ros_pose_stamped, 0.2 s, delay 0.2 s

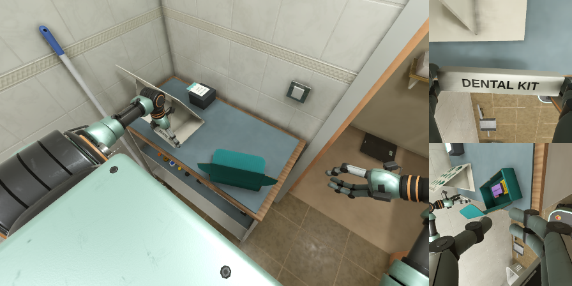R 525 -80 283, 0 75 -66, -1 -66 -75, 21, tips 0 -19 146, 12 18 147, -12 19 147. L 409 569 93, 2 1 -100, -6 -100 -1, 126, tips 0 83 141, 12 -82 141, -12 -82 141. Base. Head 38 54. Camera 112 47 805, 46 36 -81, 61 -79 0
right_pose: {position: {x: 0.5248, y: -0.0796, z: 0.2830}, orientation: {x: -0.910, y: 0.003, z: 0.001, w: 0.414}}
right_gripper: {position: 0.0208}
right_thumb: {thumb_x: 0.0000, thumb_y: -0.0194, thumb_z: 0.1456}
right_index: {index_x: 0.0115, index_y: 0.0184, index_z: 0.1469}
right_middle: {middle_x: -0.0115, middle_y: 0.0187, middle_z: 0.1469}
left_pose: {position: {x: 0.4091, y: 0.5685, z: 0.0930}, orientation: {x: -1.000, y: 0.028, z: -0.009, w: 0.004}}
left_gripper: {position: 0.1261}
left_thumb: {thumb_x: 0.0000, thumb_y: 0.0827, thumb_z: 0.1405}
left_index: {index_x: 0.0115, index_y: -0.0821, index_z: 0.1414}
left_middle: {middle_x: -0.0115, middle_y: -0.0822, middle_z: 0.1413}
base: {forward: 0.0000, left: 0.0000, turn_left: 0.000}
head: {pan: 0.662, tilt: 0.943}

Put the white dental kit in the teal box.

right_pose: {position: {x: 0.5244, y: -0.0798, z: 0.2830}, orientation: {x: -0.910, y: 0.003, z: 0.001, w: 0.415}}
right_gripper: {position: 0.0212}
right_thumb: {thumb_x: 0.0000, thumb_y: -0.0195, thumb_z: 0.1456}
right_index: {index_x: 0.0115, index_y: 0.0187, index_z: 0.1470}
right_middle: {middle_x: -0.0115, middle_y: 0.0188, middle_z: 0.1467}
left_pose: {position: {x: 0.4021, y: 0.4924, z: 0.1312}, orientation: {x: -0.996, y: 0.076, z: -0.050, w: 0.004}}
left_thumb: {thumb_x: 0.0000, thumb_y: 0.0754, thumb_z: 0.1438}
left_index: {index_x: 0.0115, index_y: -0.0763, index_z: 0.1440}
left_middle: {middle_x: -0.0115, middle_y: -0.0763, middle_z: 0.1439}
